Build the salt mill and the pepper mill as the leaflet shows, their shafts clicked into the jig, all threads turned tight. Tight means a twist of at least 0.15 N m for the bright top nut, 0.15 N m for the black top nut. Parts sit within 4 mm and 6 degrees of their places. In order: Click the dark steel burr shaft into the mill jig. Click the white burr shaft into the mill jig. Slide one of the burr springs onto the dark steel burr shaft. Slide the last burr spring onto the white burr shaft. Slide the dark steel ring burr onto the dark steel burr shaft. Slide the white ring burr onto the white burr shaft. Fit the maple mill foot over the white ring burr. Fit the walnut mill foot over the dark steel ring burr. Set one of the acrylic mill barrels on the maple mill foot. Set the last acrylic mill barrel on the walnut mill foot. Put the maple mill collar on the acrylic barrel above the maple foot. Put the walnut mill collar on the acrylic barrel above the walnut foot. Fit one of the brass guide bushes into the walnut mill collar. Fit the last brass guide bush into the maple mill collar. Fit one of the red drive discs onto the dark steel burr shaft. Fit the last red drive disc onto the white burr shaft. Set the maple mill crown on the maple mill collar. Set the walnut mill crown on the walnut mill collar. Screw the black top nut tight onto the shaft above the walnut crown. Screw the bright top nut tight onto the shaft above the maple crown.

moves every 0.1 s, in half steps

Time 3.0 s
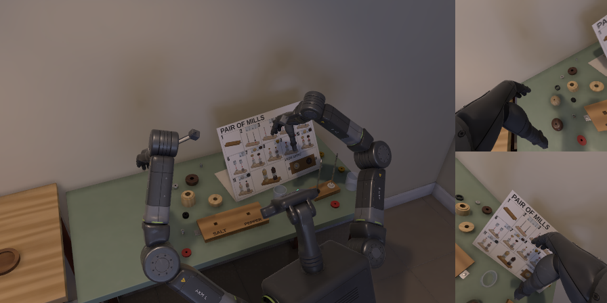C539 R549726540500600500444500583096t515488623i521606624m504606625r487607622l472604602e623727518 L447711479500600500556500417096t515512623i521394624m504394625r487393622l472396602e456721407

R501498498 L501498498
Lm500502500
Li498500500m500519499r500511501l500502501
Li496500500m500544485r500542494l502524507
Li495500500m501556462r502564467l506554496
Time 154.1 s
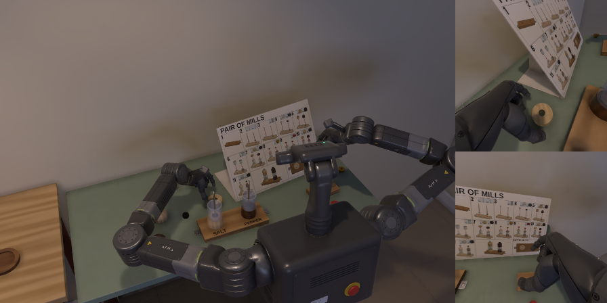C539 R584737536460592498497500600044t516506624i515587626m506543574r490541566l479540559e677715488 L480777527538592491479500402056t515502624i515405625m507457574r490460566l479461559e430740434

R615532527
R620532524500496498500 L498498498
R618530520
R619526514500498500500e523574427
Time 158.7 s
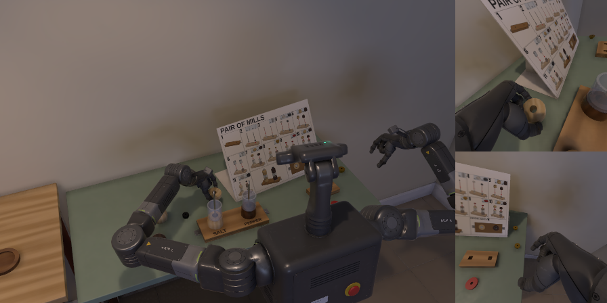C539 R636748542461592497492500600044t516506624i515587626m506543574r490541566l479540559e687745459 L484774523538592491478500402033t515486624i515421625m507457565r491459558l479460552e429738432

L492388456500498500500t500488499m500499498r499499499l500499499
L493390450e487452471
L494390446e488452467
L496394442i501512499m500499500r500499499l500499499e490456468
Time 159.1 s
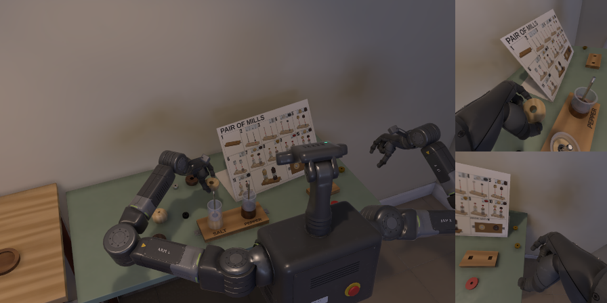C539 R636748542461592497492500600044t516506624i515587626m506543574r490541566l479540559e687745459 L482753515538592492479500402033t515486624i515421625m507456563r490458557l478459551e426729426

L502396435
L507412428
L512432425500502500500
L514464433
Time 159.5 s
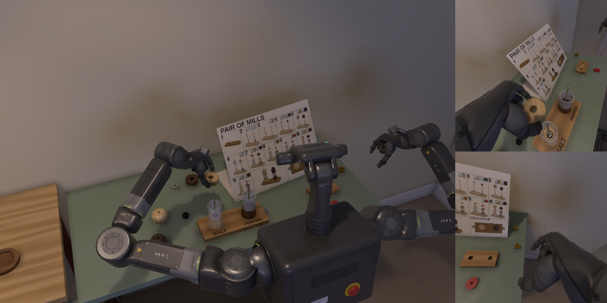C539 R636748542461592497492500600044t516506624i515587626m506543574r490541566l479540559e687745459 L484736502538592492479500402033t514486624i515421625m507455563r490458556l478458551e425723419

L515496452
L509516473
L504520491
L498512498
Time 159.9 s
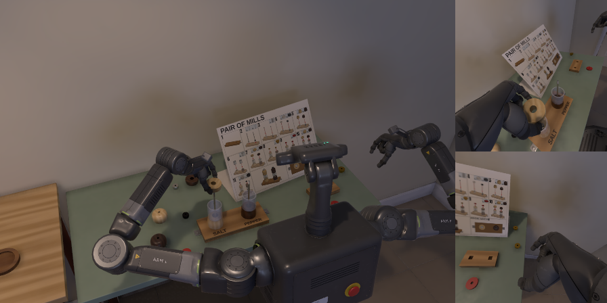C539 R636748542461592497492500600044t516506624i515587626m506543574r490541566l479540559e687745459 L486737495538592492478500402033t514486624i515421625m507455563r490458556l478458551e424724414

L498506500
hold
Lt502488499r500499500
hold
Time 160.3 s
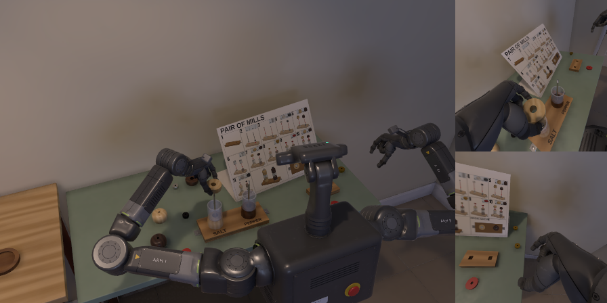C539 R636748542461592497492500600044t516506624i515587626m506543574r490541566l479540559e687745459 L486738495538592492478500402033t515486624i515421625m507455563r490458556l478458551e424724414

hold
L498506500
L498518500
L498542500
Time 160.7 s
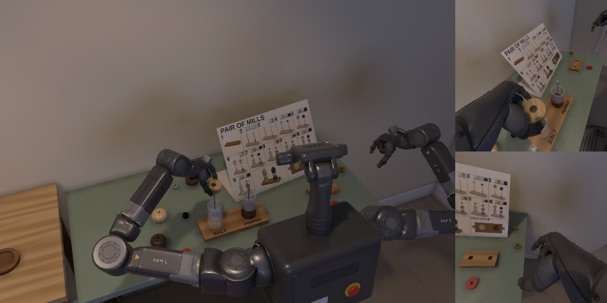C539 R636748542461592497492500600044t516506624i515587626m506543574r490541566l479540559e687745459 L486739495538592492478500402033t515486624i515421625m507455563r490457556l478458551e424725413

L498562500
L498572498e498518479
L500568498
L498548498
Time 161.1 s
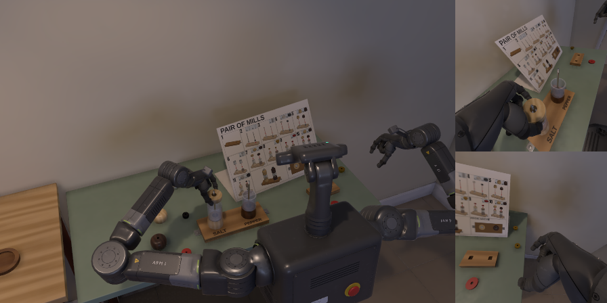C539 R636748542461592497492500600044t516506624i515587626m506543574r490541566l479540559e687745459 L486752495538592491478500402033t515486624i515421625m507455563r490457556l478458551e423728410

L500528500
L498512500
hold
hold
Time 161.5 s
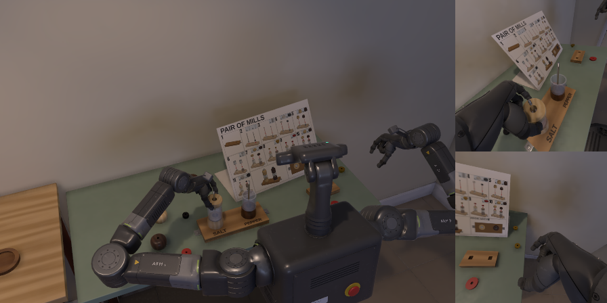C539 R636748542461592497492500600044t516506624i515587626m506543574r490541566l479540559e687745459 L486756495538592492478500402033t515486624i515421625m507455563r490457556l478458551e423729409

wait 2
L498500500
L498504500
L498508500
L498510498
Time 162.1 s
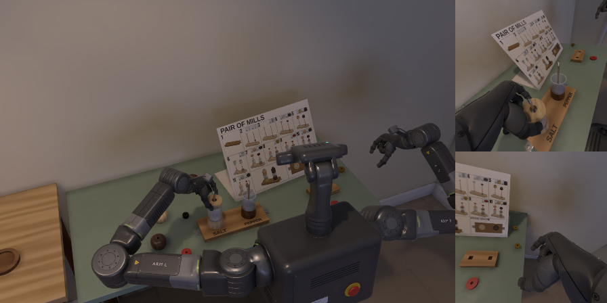C539 R636748542461592497492500600044t516506624i515587626m506543574r490541566l479540559e687745459 L486757495538592492478500402033t515486624i515421625m507455563r490457556l478458551e423730409

L498510498
L500508498
L500504500
hold
L498500500
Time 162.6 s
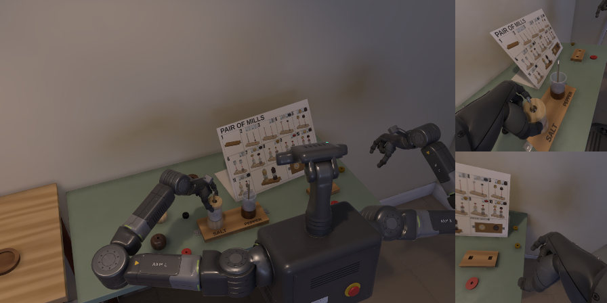C539 R636748542461592497492500600044t516506624i515587626m506543574r490541566l479540559e687745459 L486758495538592492478500402033t516486624i515421625m507455563r490457556l478458551e423730409

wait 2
L498500500500496500500t500493499i501508499
L498500500500494500500t500499500i500501500
Lt500501500i500499500
Lt500501500i500498500
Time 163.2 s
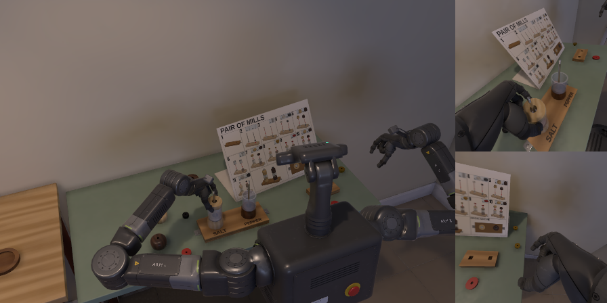C539 R636748542461592497492500600044t516506624i515587626m506543574r490541566l479540559e687745459 L486758495538592493481500402035t516488624i515420625m507455563r490457556l478458551e423730408

L496492499t500502500i500498500
L492480501t500503500i500498500
L483462505500502500500t500507500i500493500m500501503r500501502l500501502
L475452512t500511500i500488500m500501506r500503504l500501503
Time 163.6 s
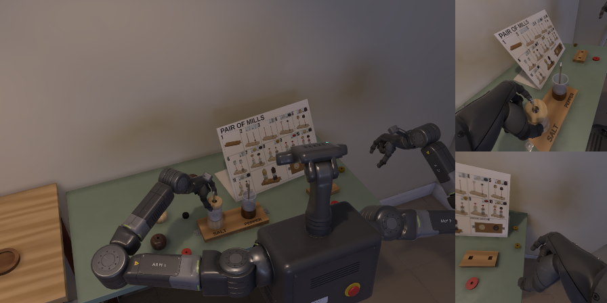C539 R636748542461592497492500600044t516506624i515587626m506543574r490541566l479540559e687745459 L484755495538592492481500402040t515491624i515416625m507455563r490457556l478458551e423729409

L466454532500496500500t500511500i500488500r500502507l501502506
L459468556500486500500i500493500m500500506r500500504l500501504
L454494583500478500500m500500506r500500503
L451516599500472500500r500500502l500500502e508498554
